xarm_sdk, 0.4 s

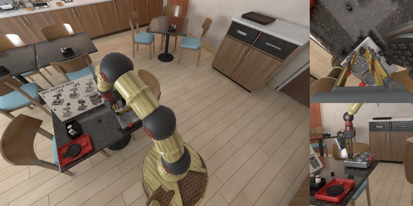R 634 -1 900, 1 1 -100, 59 -81 0, 36. Camera 30 139 1732, 41 -42 -81, -71 -70 0
arm.set_servo_cartesian([633.8, -0.5, 899.5, 180.0, -0.7, 36.1])
arm.set_gripper_position(230)

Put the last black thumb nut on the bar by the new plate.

arm.set_servo_cartesian([645.2, 23.6, 901.8, 179.5, -0.3, 78.2])
arm.set_gripper_position(256)
